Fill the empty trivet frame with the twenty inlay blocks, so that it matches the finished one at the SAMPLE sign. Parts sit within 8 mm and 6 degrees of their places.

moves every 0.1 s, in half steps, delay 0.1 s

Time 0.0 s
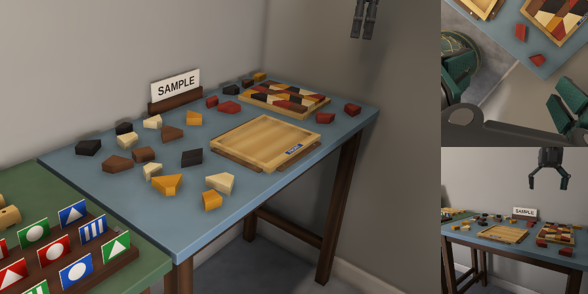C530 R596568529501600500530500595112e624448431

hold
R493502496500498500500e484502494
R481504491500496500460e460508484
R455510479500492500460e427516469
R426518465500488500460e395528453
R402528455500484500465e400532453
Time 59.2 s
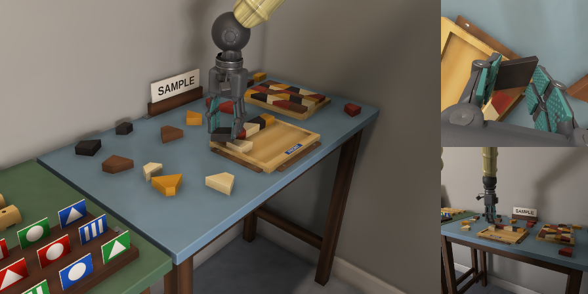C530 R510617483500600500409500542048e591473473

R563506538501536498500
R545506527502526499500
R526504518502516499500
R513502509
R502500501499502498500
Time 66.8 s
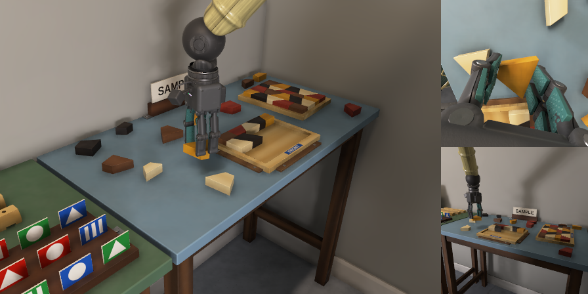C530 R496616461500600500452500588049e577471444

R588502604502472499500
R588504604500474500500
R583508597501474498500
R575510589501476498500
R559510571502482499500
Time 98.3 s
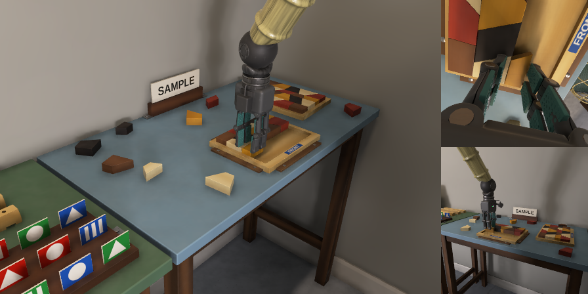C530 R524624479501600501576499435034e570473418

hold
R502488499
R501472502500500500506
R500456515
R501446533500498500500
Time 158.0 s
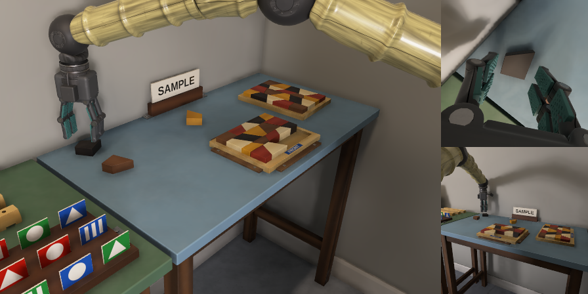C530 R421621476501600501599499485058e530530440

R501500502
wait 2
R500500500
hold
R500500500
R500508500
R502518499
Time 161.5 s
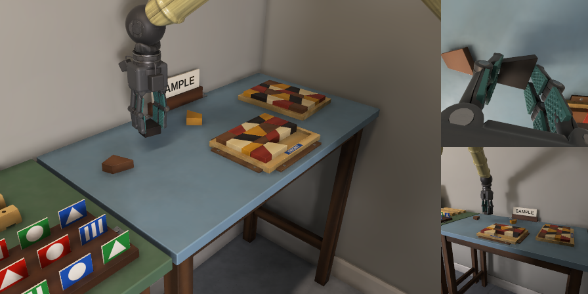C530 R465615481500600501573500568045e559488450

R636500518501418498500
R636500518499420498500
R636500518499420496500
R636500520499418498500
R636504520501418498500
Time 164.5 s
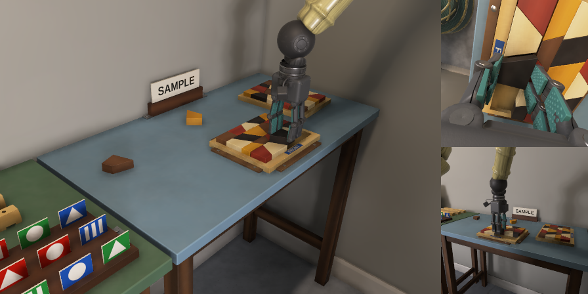C530 R546622489501600501423501564045e624473494

R500510500
R500510500
R499508498
R498504494
R496500495
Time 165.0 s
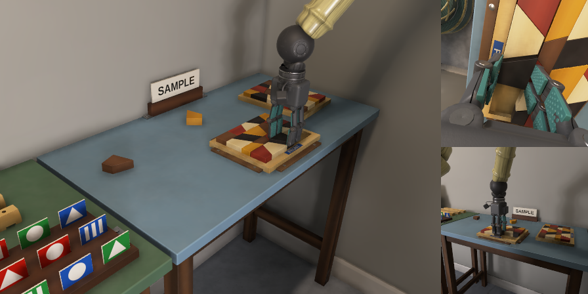C530 R546625489501600501423501564045e621473494

hold
R499500498500500500510
R499500498500500500507
hold
hold
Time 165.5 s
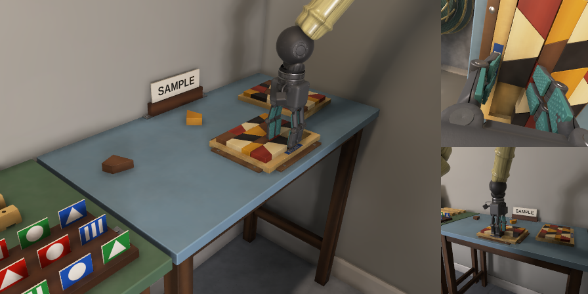C530 R546625488501600501423500564054e621473494

hold
hold
R500490500
R498480501500498500506
R491468505500496500500
R477464513500490500500
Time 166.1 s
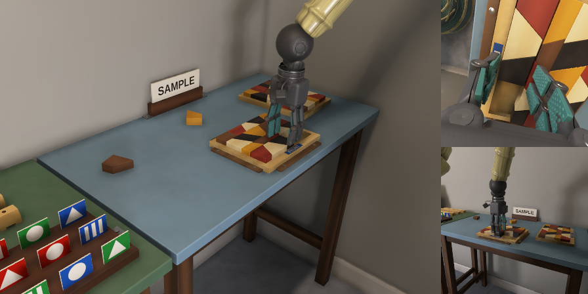C530 R546623488501600501423500564056e622473494

R447468527498482501500
R423478543498474501500e486542546
R407490553500468500500e466552549
R399496555502464499500e452556545
R399498555501464502500e444558539
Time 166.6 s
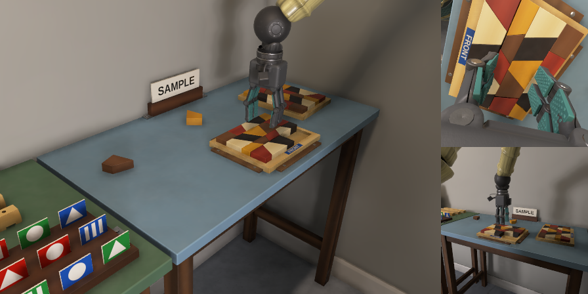C530 R530616498501600500412501547058e621480502

R399502555501464502500e443558533
R397506556501464502500
R397510556501464502500
R404514552501466502500
R414518547501468502500
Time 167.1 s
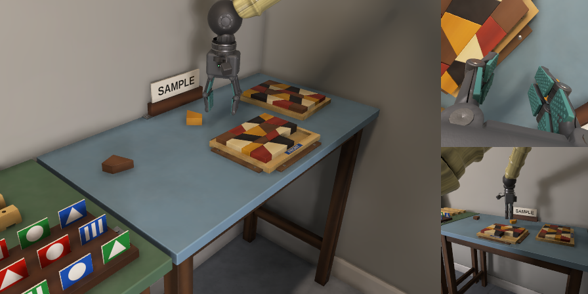C530 R502617514502600500401502515058e605497511

R432518538502474501500
R449514527503482503500
R470506513501490504500
R487502506501496502500
hold
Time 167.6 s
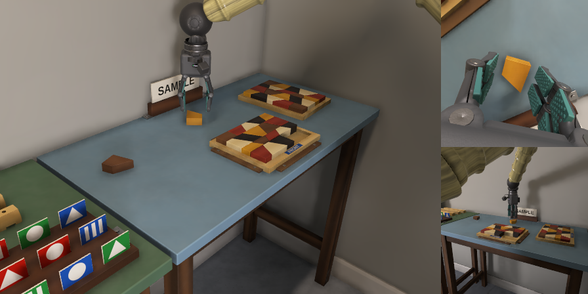C530 R486620523501600500400501494058e592508513

R498500499
hold
hold
hold
hold
R499508498
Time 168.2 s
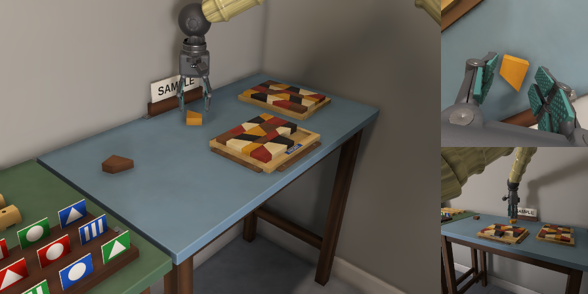C530 R485621523501600500400501494058e592508513

R500518500
R500524500500502500500e496514507
R500526500
R501522498
R501516498
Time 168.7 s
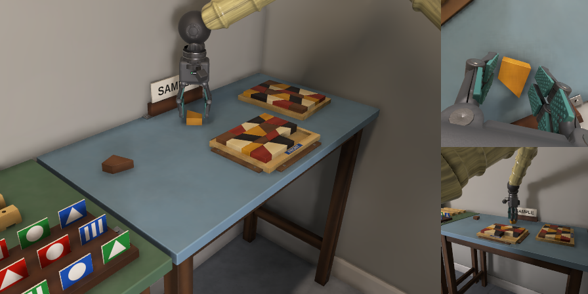C530 R485626524501600500400501495058e591511514

R499506498
R500502500
hold
R499500498500500500480
hold
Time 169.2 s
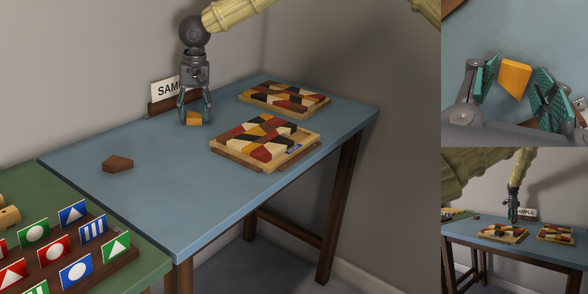C530 R485628524501600500400501495058e590512514

hold
hold
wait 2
R502488499500500500504
R504474499
R513458494500504500500
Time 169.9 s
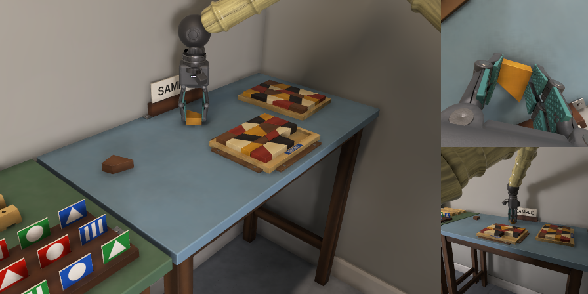C530 R485627523501600500400501495045e590511514

R527450486500510500500
R557456474502518499500
R583468464502526499500
R602482457499532498500e578444497
R610494455498536499500
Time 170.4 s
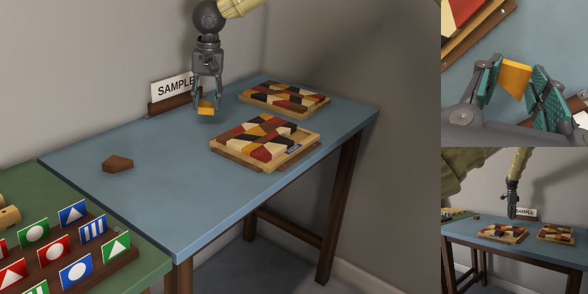C530 R497617518500600501400500508045e602500512

R612500456499536498500
R612500454499536498500
R613502452499536498500e568448477
R612504454499534498500e563452474
R606508458499534498500e555454468
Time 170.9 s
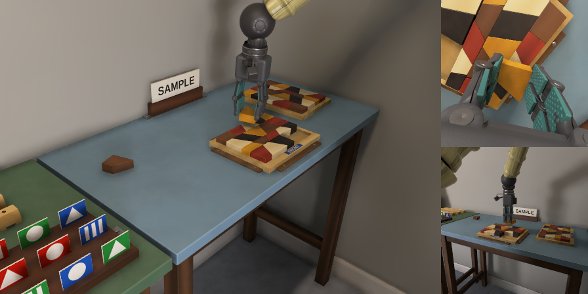C530 R527616506500600501409499540045e622485507

R595510461499532496500
R574508469499524498500
R556508476499516498500
R534506486499510498500
R515502494
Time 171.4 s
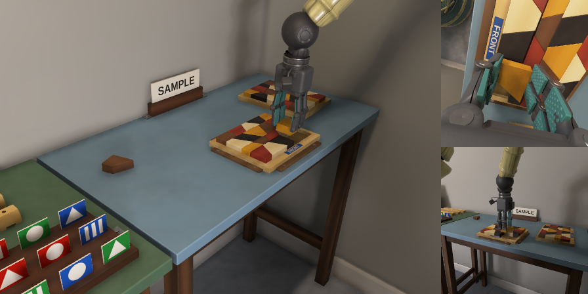C530 R550619496500600501421500562045e633474499

hold
hold
hold
R499500498
R499504498
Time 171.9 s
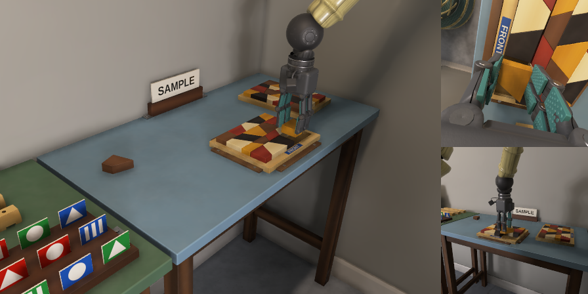C530 R552619495501600500423500563045e634474498

R500508500
R500510500
R500510500
R499508498
R499508498
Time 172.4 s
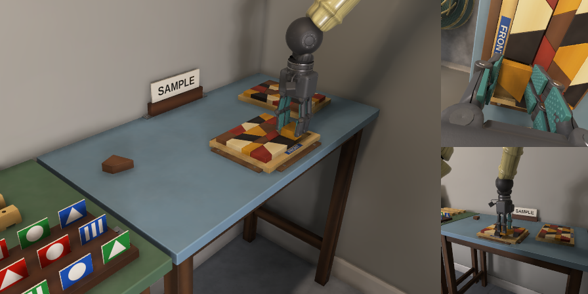C530 R552621495501600500423500563045e632474498

R500508500
R500510500
R500510500
R499508498
R499504496
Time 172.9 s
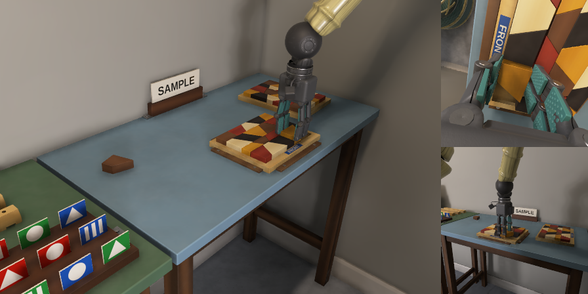C530 R552624495501600500423500563045e630475499

R496502495
hold
R499500498500502500510
R499500498500502500507
hold
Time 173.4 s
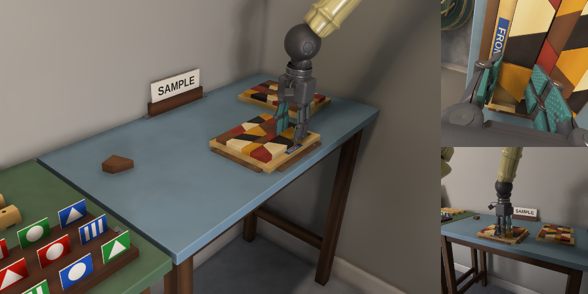C530 R551625495501600500423500564049e628475498

hold
hold
hold
R500488500
R498474499500500500506
R488460495500504500500
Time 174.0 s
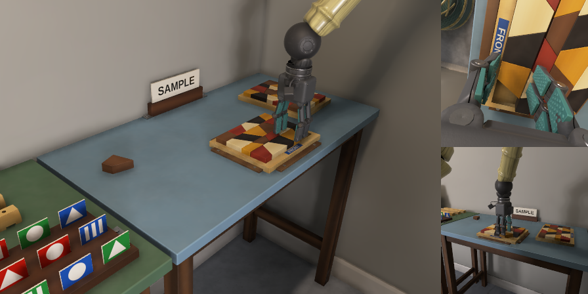C530 R551623495501600500423500564052e629475498

R472452489500508500500e511490487
R440456478500518500500e473490477
R412470467500530500500e431490463
R391484460500536500500
R384494458500538500500
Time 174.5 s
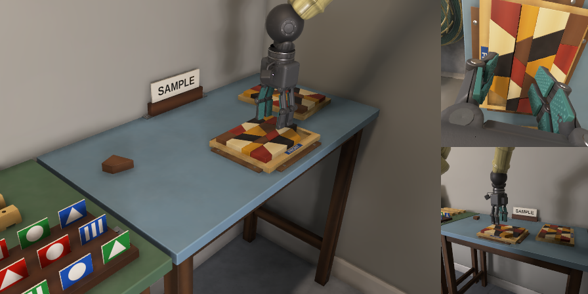C530 R536613490501600501436500576058e624471492

R384498458500538500500
R382500456498538501500
R382500456499540502500
R382500458501540502500
R382500458501538502500e408528447
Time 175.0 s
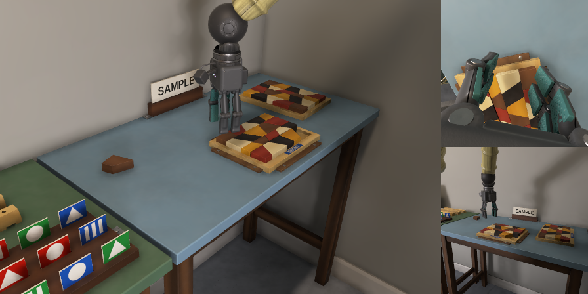C530 R504613479502600501468500595058e595474477

R382500456501538502500
R382502458501540502500
R382502458501540502500
R382508458501540502500
R385516460501538502500
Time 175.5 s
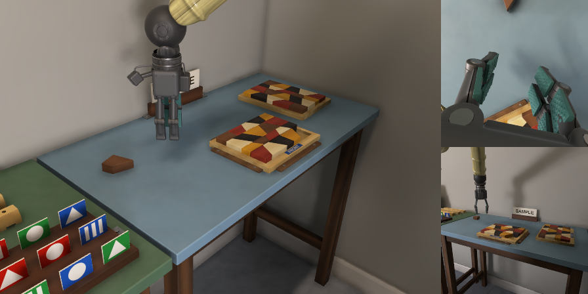C530 R471613468502600501504499600058e570483461

R390524462501536502500
R399528466501534502500
R420526475501526502500
R443522483501518504500
R466514491501512504500
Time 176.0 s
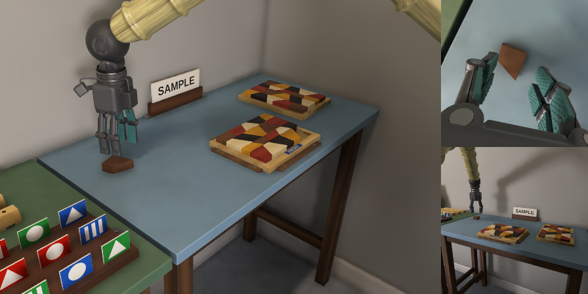C530 R445620459502600501533498595058e549500448

R486506496
R496500499
hold
hold
hold
R501508502500502500500
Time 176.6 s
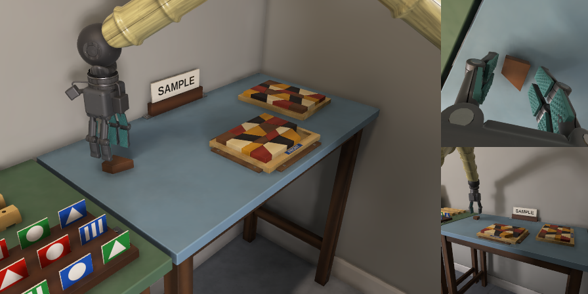C530 R442621458501600501536499593058e545504446

R501518502
R501526502
R501528502
R500522500
R500516500
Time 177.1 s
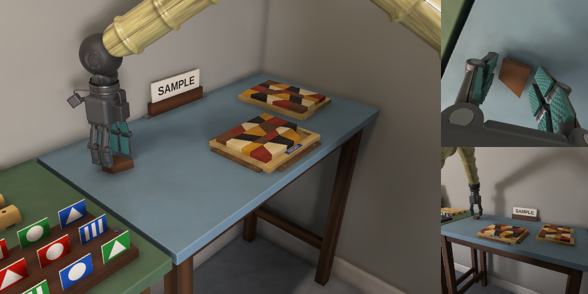C530 R442627459501600501537499593058e544506446

R500508500
hold
hold
R499500498500502500480
hold
